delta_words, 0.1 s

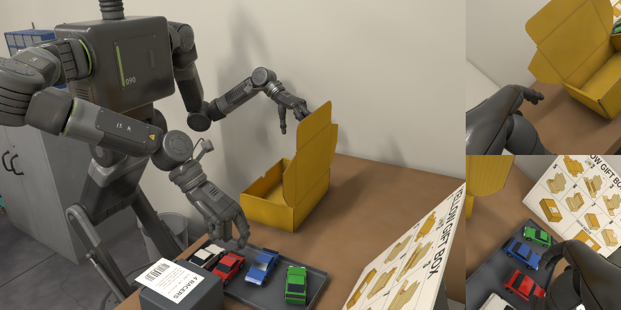R -42 497 659, 0 100 0, 87 0 -49, 48, tips 15 15 124, 24 78 125, 7 78 125, -10 41 66, -21 39 60. L 187 455 1179, 22 94 -27, -59 35 73, 96, tips 15 12 123, 24 -106 124, 6 -107 125, -10 -40 66, -21 -40 59. Base. Camera 1390, -2 41 91, 100 5 0

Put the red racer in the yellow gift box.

R left 2 down 2 near 9 cw 3 open 1t500500500i500499500m500499501r500500500l501501500 L near 1 tipaway 0t501499500i500500500m500500500r500500499l499500499 B500500500
